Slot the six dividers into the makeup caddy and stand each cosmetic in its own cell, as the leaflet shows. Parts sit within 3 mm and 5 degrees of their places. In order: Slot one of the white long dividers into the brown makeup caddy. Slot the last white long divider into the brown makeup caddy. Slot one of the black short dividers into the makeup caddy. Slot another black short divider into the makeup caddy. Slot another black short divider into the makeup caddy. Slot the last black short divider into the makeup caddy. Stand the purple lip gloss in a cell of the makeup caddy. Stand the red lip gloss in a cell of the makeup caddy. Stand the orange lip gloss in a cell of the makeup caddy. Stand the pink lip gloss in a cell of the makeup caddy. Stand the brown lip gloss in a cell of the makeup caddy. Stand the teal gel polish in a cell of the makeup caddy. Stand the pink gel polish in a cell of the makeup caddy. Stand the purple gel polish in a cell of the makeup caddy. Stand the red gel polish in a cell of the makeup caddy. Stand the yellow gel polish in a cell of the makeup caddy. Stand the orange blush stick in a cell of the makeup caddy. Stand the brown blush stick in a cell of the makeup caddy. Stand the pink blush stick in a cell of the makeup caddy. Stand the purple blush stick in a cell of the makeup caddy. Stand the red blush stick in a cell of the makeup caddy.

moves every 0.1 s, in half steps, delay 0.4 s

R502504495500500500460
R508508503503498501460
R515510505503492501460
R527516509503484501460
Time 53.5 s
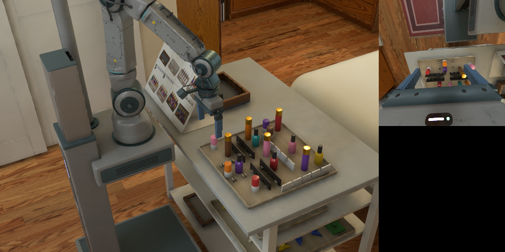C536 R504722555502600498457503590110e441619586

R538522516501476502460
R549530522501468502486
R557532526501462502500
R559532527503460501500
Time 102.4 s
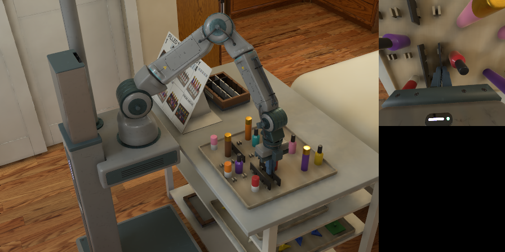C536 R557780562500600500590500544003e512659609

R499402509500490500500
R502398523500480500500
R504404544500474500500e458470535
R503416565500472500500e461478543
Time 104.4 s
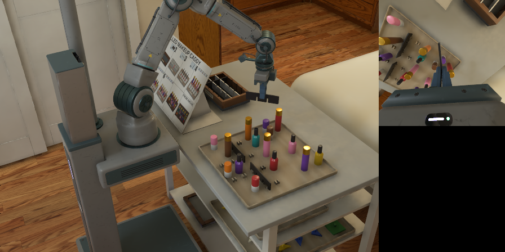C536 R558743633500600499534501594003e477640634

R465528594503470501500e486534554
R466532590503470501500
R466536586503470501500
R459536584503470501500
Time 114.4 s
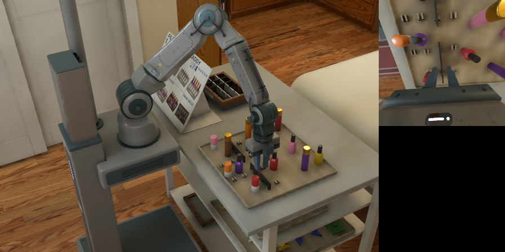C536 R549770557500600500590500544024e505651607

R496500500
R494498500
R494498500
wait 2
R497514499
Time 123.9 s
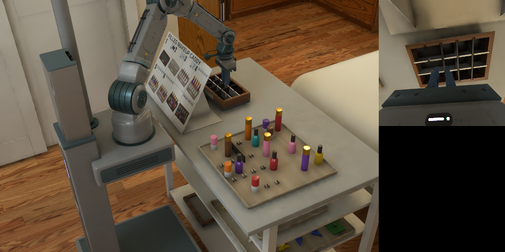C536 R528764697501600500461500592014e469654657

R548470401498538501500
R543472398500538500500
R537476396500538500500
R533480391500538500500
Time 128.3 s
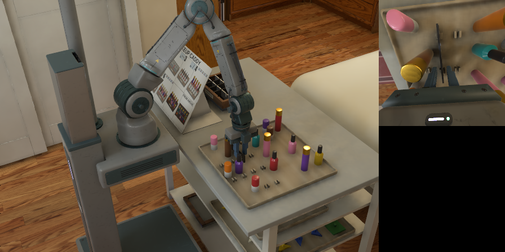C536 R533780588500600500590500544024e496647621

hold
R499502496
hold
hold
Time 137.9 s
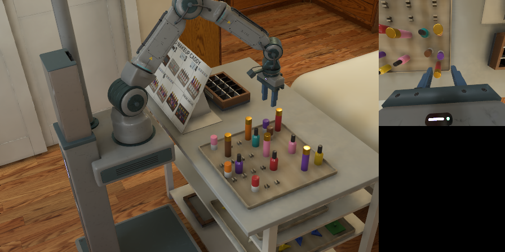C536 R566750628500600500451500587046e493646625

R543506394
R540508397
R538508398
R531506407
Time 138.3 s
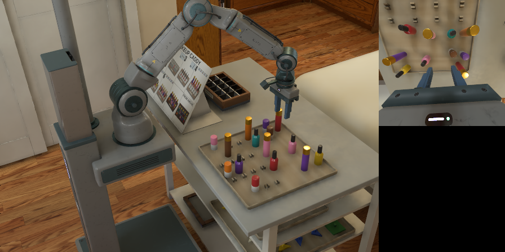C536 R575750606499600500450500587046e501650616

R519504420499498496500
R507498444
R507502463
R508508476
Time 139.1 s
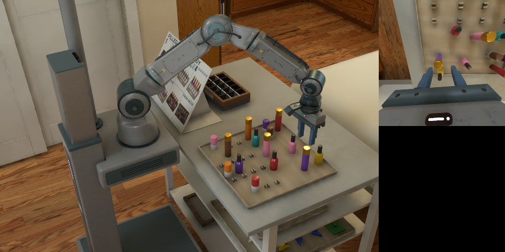C536 R589753571500600500449500586046e511657599

hold
hold
R493500498
hold
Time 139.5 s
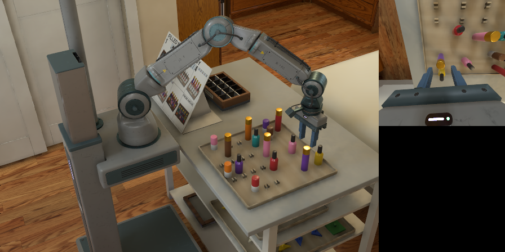C536 R590753570500600500449500586046e511657598

hold
hold
R498510494
R497520493
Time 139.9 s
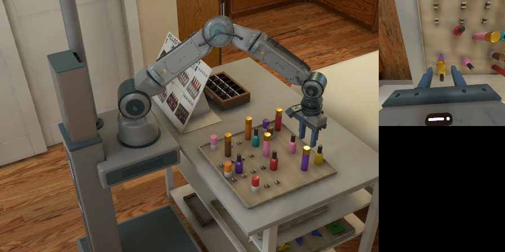C536 R590754570500600500449500586046e511657598

R495534493e530542506
R495544493502500499500e530544506
R497550497
R497548497
R497534499
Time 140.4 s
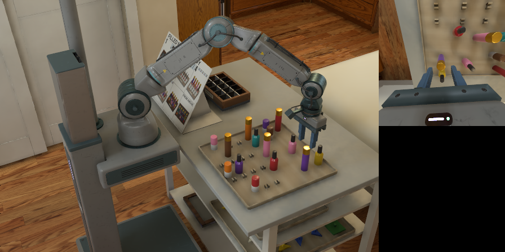C536 R589755570500600500449500586046e512657598

R497520499
hold
hold
hold
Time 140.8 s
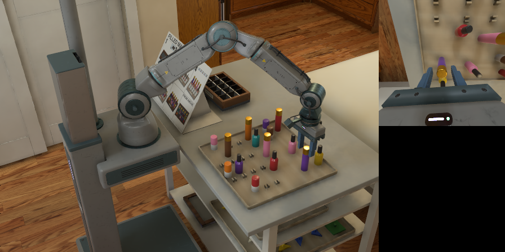C536 R589764569500600500449500586046e515662598

R497500497500500500460
R497502497500500500460
R497502499500500500460
R497502499500500500490
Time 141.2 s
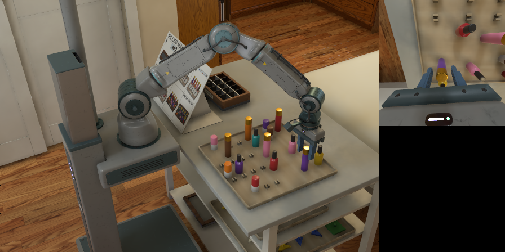C536 R589767569500600500449500586046e516663598

R497502499500500500490
R497502499500500500490
hold
hold
hold
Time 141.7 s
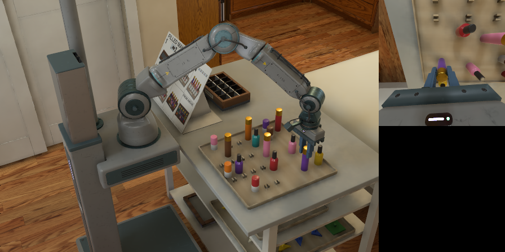C536 R589767569500600500449500586025e515663598

hold
R497488499
R497470499
R498440501
R494418507
R486402525
R477402545
R467418570
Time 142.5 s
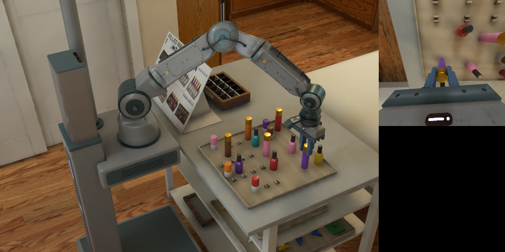C536 R589763569500600500449500586025e515661598

R460438586500498500500e467476555
R456460598
R454476603
R451486606
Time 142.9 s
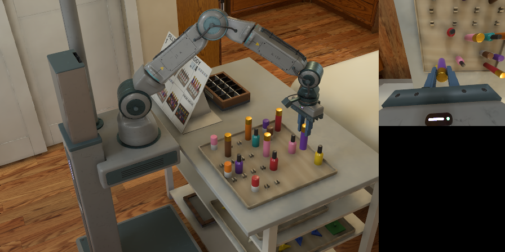C536 R586744576500600500449500586025e507652601

R451488606
R451490608
R451492608
R451496608501498502500
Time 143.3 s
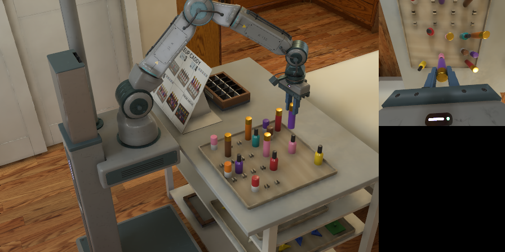C536 R578736596500600500449500586025e495643610

R451498606e486512554
R451500606
R451502606
R452504606
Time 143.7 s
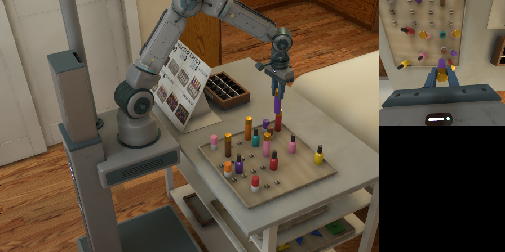C536 R569734619500600500449500586025e485638618

R452508606
R452510606500498500500
R454512605
R455516602
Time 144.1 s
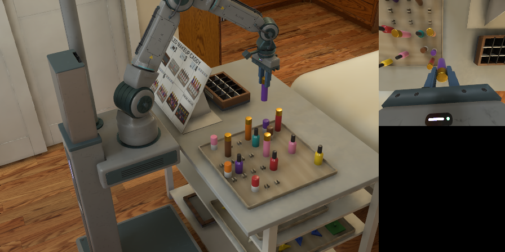C536 R559734641500600500448500585025e478636626

R459520601e495538566
R462522598
R466524596
R471528592
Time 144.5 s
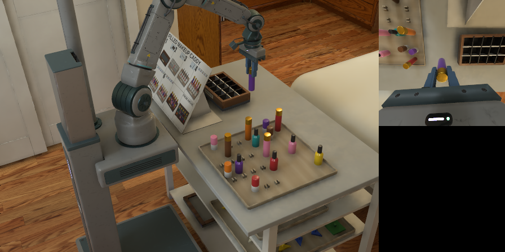C536 R549736664500600500447501585025e473637633

R469530593
R455528602
R451528606500498500500
R450530605
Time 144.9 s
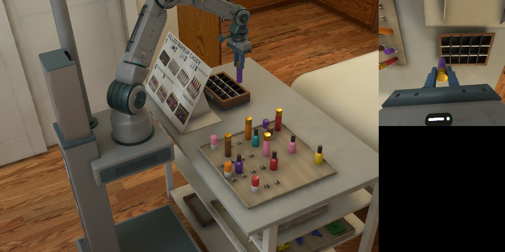C536 R540740687500600499447501585025e472643643

R457532600
R464528586e477570569
R466524575
R474516550
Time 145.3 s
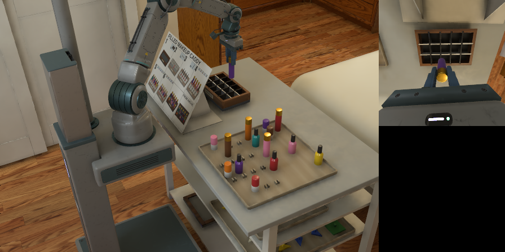C536 R532745708500600499447500585025e470650653

R488510526
R497504508
hold
hold
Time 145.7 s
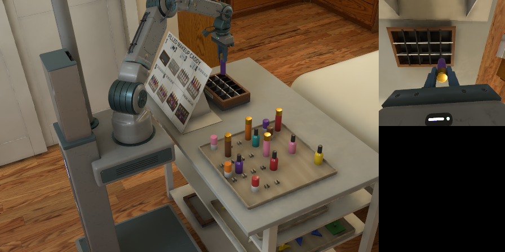C536 R524751726500600499447500585025e468659662

hold
hold
hold
hold
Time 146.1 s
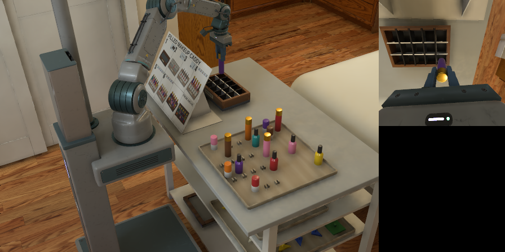C536 R523751728500600500447500585025e467662664

R500512496
R498526494500498500500
R498546494
R500554496
R501546497
R501528497
R500512496502500499500
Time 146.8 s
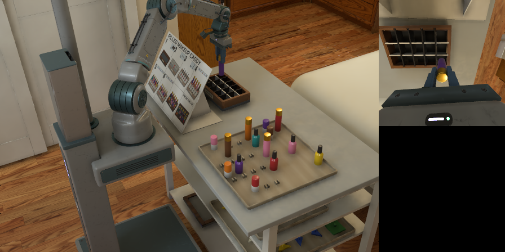C536 R523755728500600500446500584025e467662665

hold
hold
hold
R499506498
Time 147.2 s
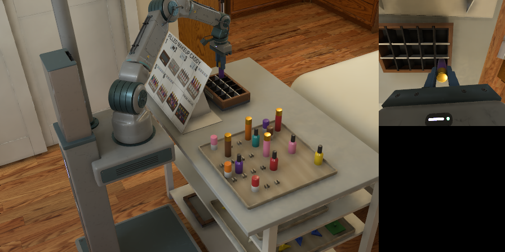C536 R523763728500600500446500584025e468666666

R499510498
R499512498
R500510496500500500510
hold
hold
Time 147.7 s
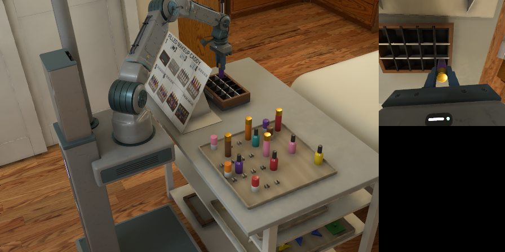C536 R523763728500600500446500584025e468666666

R501502497
R501500497
R501488497
R500472496
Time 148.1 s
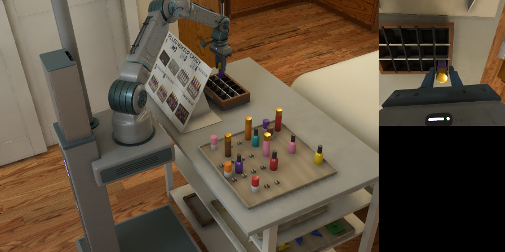C536 R523765728500600500446500584035e469666667

R500444496
R502426493
R510428481
R521446460500500500511
R536474433e497490493
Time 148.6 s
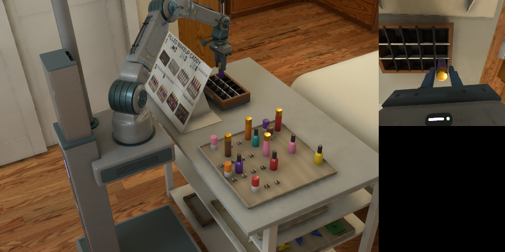C536 R523762728500600500446500584035e468665666

R549494411500498500500e505490490
R555508398
R556508395500498500500
R556510393
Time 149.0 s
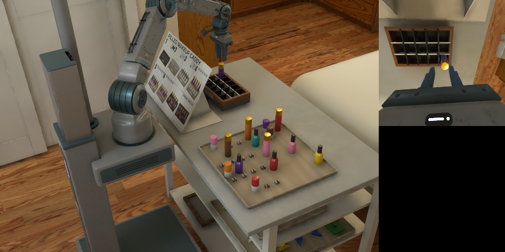C536 R524749725500600500446500584040e467658661

R556510393500498500500
R556508395
R556508395498498501500
R556508395e521502488
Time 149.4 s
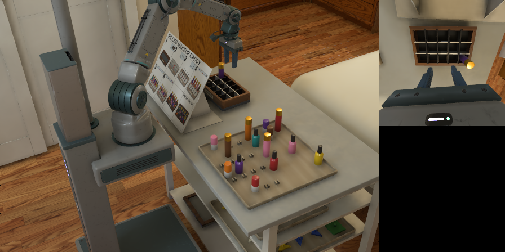C536 R535748706500600500445500583046e471652654

R556510395500498500500e520502486
R556510393500498500500e521502483
R556510393500498500500e523504483
R556510395e525506482
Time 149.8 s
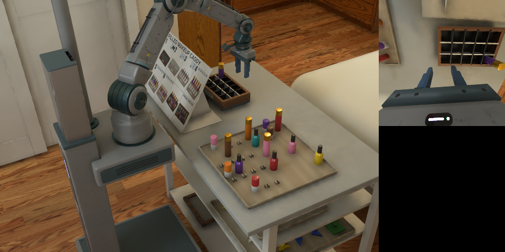C536 R546750685500600500444500583046e478649645

R556510395500498500500e525506482
R558508394
R555508398500498500500
R551508408
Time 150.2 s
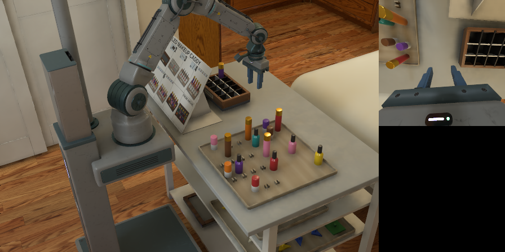C536 R557751663500600500443500582046e486648638

R543508422500498500500
R529506446
R516504470
R502500489
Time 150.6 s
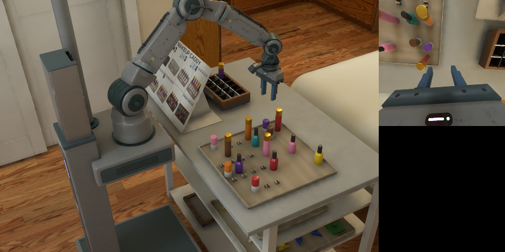C536 R568752642500600500442500581046e495650629

hold
hold
hold
R485494506
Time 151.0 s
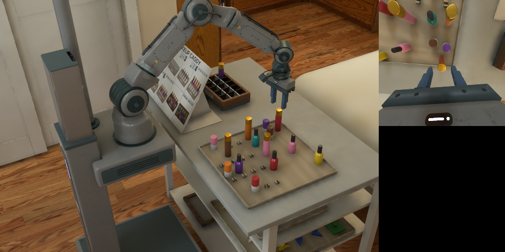C536 R575754630499600500441499581046e499652624

hold
hold
hold
hold
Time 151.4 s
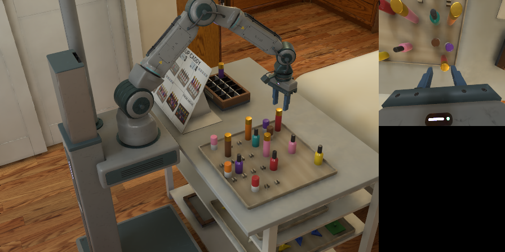C536 R576755629499600500441499581046e496649625

hold
hold
hold
R504504494
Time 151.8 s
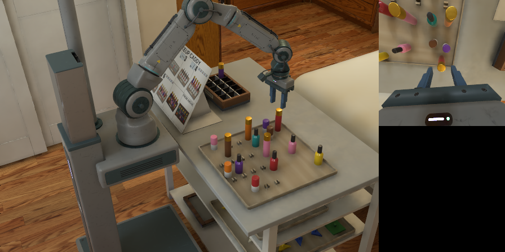C536 R574753631500600500441500581046e495648625

R504504494
R502502495
hold
hold
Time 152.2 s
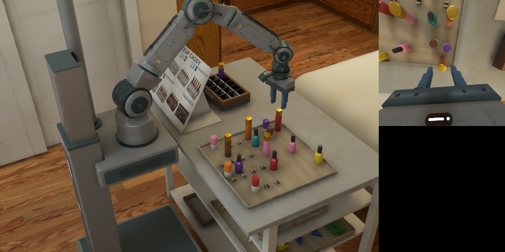C536 R574753630500600500441500581046e496649625

hold
hold
hold
hold
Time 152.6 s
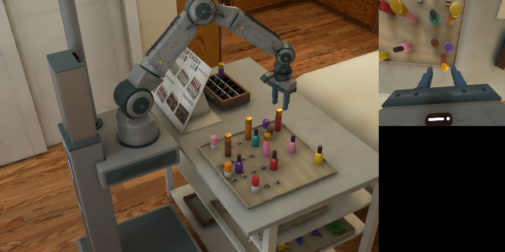C536 R576754629500600500441500581046e496649625

hold
hold
hold
R496500500
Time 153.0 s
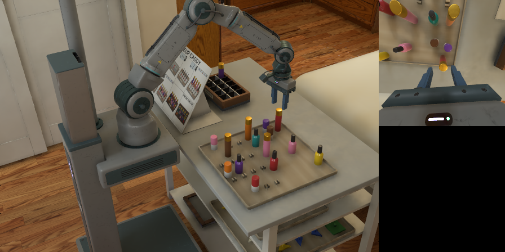C536 R575754630500600500441500581046e496648625

R492498501
R494498500
hold
hold
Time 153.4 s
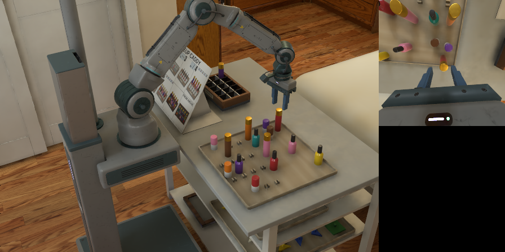C536 R575754630500600500441500581046e496649625

hold
R498508501
R501520502
R501534504
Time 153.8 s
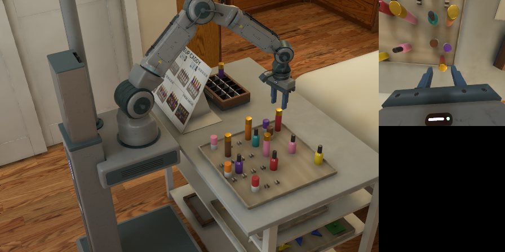C536 R575754630500600500441500581046e495648625

R501544504
R499550503
R498548501
R497534497
R499520496
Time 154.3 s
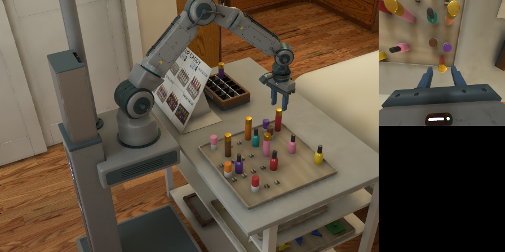C536 R575757631500600500441500581046e497650626

hold
R499504498
hold
R497502499500500500460
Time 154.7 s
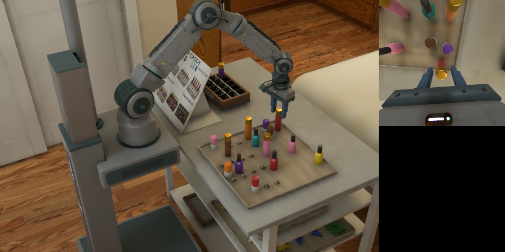C536 R575766631500600500441500581046e500654627

R497500499500500500460
R497500499500500500463
hold
hold
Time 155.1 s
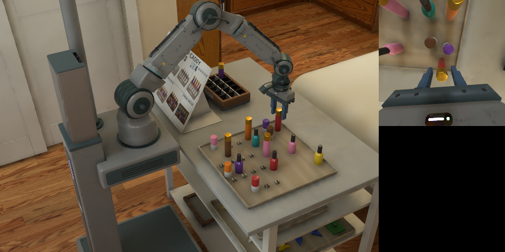C536 R575767631500600500441500581046e500655627

hold
R499490496
R497476499e506514511
R492456507502496499500e498504511
R484448521500490500500
R471454547500486500500
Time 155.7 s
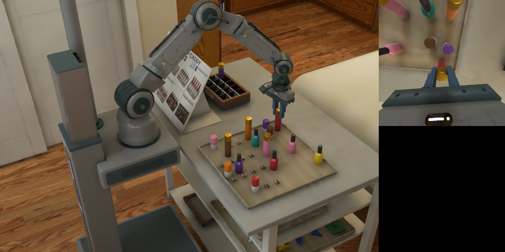C536 R575767631500600500441500581025e500655628

R459466571500482500500
R450476588500480500500
R447476591500480500500
R445478592500480500500
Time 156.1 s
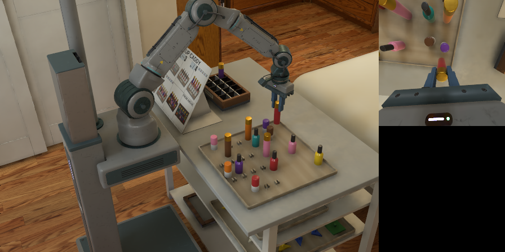C536 R574758634500600500438500578025e497651628

R447476593500480500500
R447478591500480500500
R447478593501480502500
R449480590501480502500e485522544
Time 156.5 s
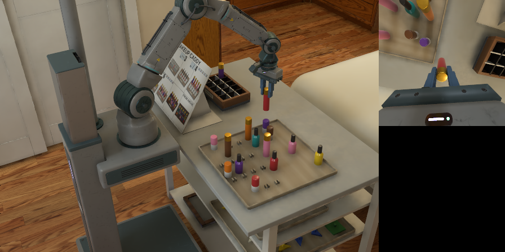C536 R564753652500600500428500569025e488647633

R452480589503478501500e484524547
R454480588502478499500e483522545
R457480585502480499500
R461482583501480502500
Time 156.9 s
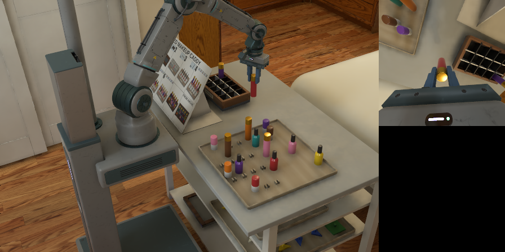C536 R553748672500600499419500558025e481645638

R466484579501480504500
R459480584501480502500
R447478591502480499500
R448480582502482499500
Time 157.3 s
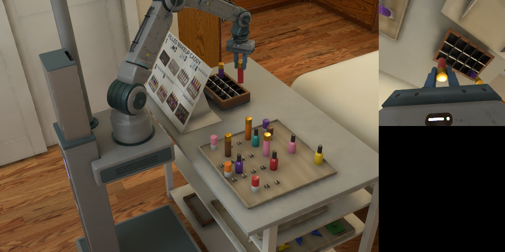C536 R541743693501600499411501545025e477646644

R458484565500486500500
R480490538500490500500
R492496518
R494498507
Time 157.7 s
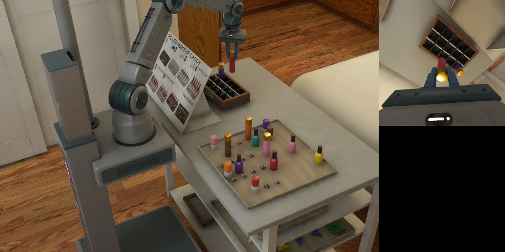C536 R533739711500600500405500532025e474649649

hold
hold
hold
hold
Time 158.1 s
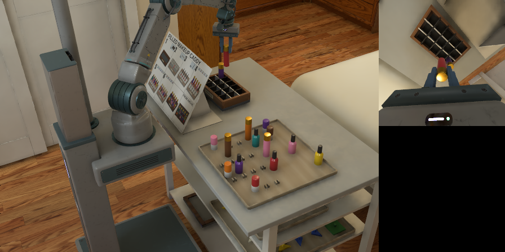C536 R529737719500600500404500526025e472651653

hold
hold
R501510497
R500524496
R500546496
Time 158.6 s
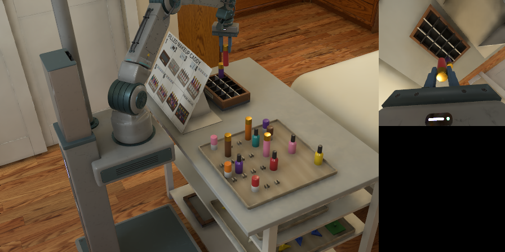C536 R528737719500600500404500527025e472651653

R502564495
R500578496501498502500e497548544
R500582496
R499576496
R500564496
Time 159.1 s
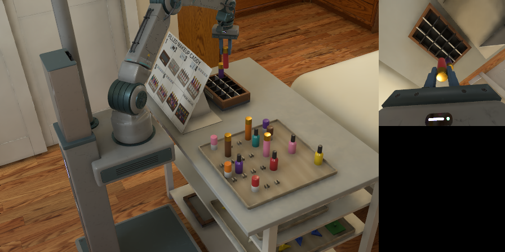C536 R528741719500600500404500527025e473652654

R500544496
R500526496
hold
hold
